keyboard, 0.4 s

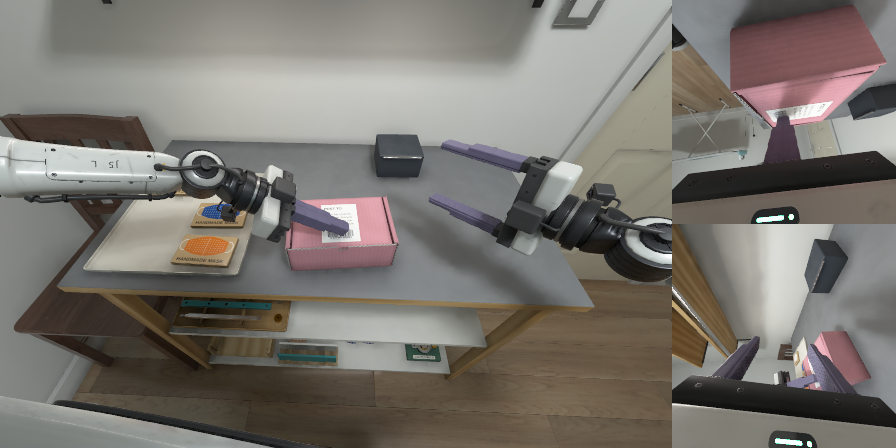R 186 296 369, -66 17 73, 1 98 -21, 90. L 9 406 342, 82 57 7, -6 -4 100, 0. Base. Camera 501, 0 76 65, 100 0 0

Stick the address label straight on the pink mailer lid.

L> a31 r39 s2 z34
